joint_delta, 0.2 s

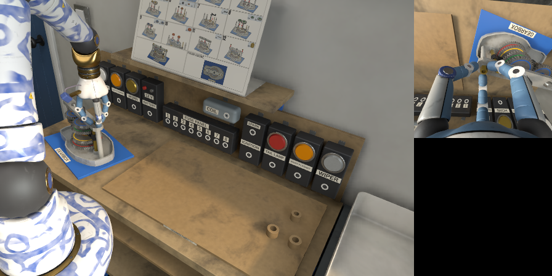R joints -48 25 -17 105 9 51 -36, 429 249 166, 1 0 -100, 46 89 0, 20, tips 0 -18 147, 16 9 147, -16 9 147. Torso joints 579. Base. Camera -125 -476 685, 72 42 -55, 54 -84 7

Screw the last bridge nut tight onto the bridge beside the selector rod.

R552495565500467496263501t500500500i499500500m500500500
